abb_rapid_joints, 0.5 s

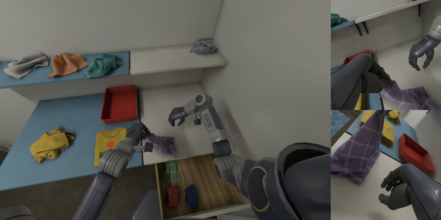R joints 27 26 -29 77 48 -88 -72, 489 -149 841, 0 1 -100, 25 97 1, 14, tips 15 33 124, 21 61 125, 4 61 125, -12 62 121, -28 64 109. L joints -46 -15 13 124 -7 -53 41, 400 15 947, 24 -42 -88, -96 1 -26, 0, tips 11 -52 121, 20 -41 122, 3 -54 129, -13 -47 122, -28 -49 110. Torso joints 637. Base. Head -10 52. Camera 112 -18 1491, 60 -10 -79, -17 -98 0
T_ROB_R: MoveAbsJ [27.4,26.0,-29.0,76.8,48.3,-88.3,-71.9], vmax, fine, tool0;
T_ROB_R: g_MoveTo 13.7;
T_ROB_R: Set_thumb [14.7,32.6,124.3];
T_ROB_R: Set_index [21.4,61.1,125.3];
T_ROB_R: Set_middle [4.0,61.4,125.2];
T_ROB_R: Set_ring [-12.3,62.2,121.5];
T_ROB_R: Set_little [-27.9,64.4,109.5];
T_ROB_L: MoveAbsJ [-45.7,-14.7,13.2,124.3,-7.3,-53.2,40.8], vmax, fine, tool0;
T_ROB_L: g_MoveTo 0.0;
T_ROB_L: Set_thumb [10.7,-52.4,120.6];
T_ROB_L: Set_index [20.3,-40.8,122.0];
T_ROB_L: Set_middle [3.0,-54.4,128.8];
T_ROB_L: Set_ring [-12.7,-47.1,122.0];
T_ROB_L: Set_little [-28.0,-49.5,109.5];
Set_torso [636.8];
Set_base [0.0,0.0,0.0];
Set_head [-10.0,51.9];

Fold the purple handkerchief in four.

T_ROB_R: MoveAbsJ [25.4,23.7,-31.1,77.4,48.0,-88.4,-74.7], vmax, fine, tool0;
T_ROB_R: g_MoveTo 14.0;
T_ROB_R: Set_thumb [14.8,32.3,124.3];
T_ROB_R: Set_index [21.5,61.3,125.4];
T_ROB_R: Set_middle [4.0,61.6,125.3];
T_ROB_R: Set_ring [-12.3,62.8,121.3];
T_ROB_R: Set_little [-27.6,65.1,109.4];
T_ROB_L: MoveAbsJ [-46.4,-18.9,18.5,121.7,-0.6,-47.0,37.7], vmax, fine, tool0;
T_ROB_L: g_MoveTo 0.4;
T_ROB_L: Set_thumb [20.4,-82.2,101.4];
T_ROB_L: Set_index [18.3,-27.0,114.1];
T_ROB_L: Set_middle [5.3,-34.6,118.3];
T_ROB_L: Set_ring [-12.7,-47.8,121.9];
T_ROB_L: Set_little [-27.9,-49.5,109.5];
Set_base [-0.1,0.0,0.0];
